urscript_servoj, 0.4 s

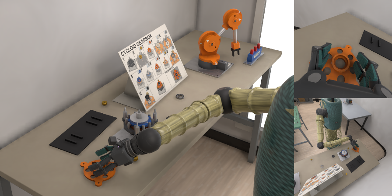R joints 61 22 98 113 15 72 67, 733 173 888, 74 35 -58, 43 -90 0, 76. Torso joints 660. Base. Camera -121 1034 1888, 51 -69 -51, -80 -60 1
servoj([1.0720, 0.3850, 1.7175, 1.9744, 0.2626, 1.2619, 1.1702])
rq_move(82)
set_torso([0.660])
set_base([0.000, 0.000, 0.0000])

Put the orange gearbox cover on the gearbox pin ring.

servoj([1.0716, 0.3862, 1.7176, 1.9742, 0.2622, 1.2593, 1.1703])
rq_move(160)
set_base([0.000, 0.000, -0.0004])
